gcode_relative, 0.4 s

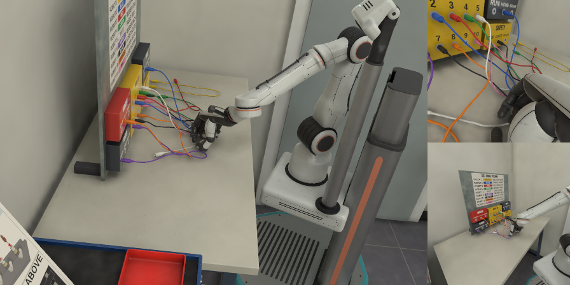R 453 213 -2, 26 28 -93, 73 -69 0, 8, tips 25 46 155, 25 88 157, 9 61 105, -15 57 94, -30 55 85. Base. Camera -102 1474 918, 30 -78 -55, -90 -42 11

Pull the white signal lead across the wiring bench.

G91 G1 X-0.6 Y-0.2 Z-1.0 A0.0 B0.0 C0.0 S0.3
M100 (thumb) -0.7 6.8 0.6
M100 (index) 0.8 -9.2 0.3
